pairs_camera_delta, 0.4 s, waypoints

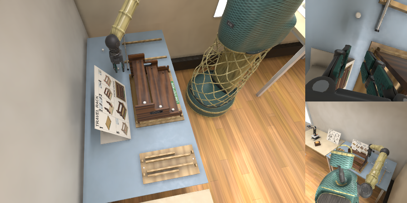R -234 -236 1194, 0 49 87, 99 -15 8, 36. Base. Camera 1059, 0 -49 -87

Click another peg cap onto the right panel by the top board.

position x=-40 y=-32 z=+121 rotation rx=+0.0 ry=-0.2 rz=+0.2 | base forward=+0 left=+0 turn_left=+0.0
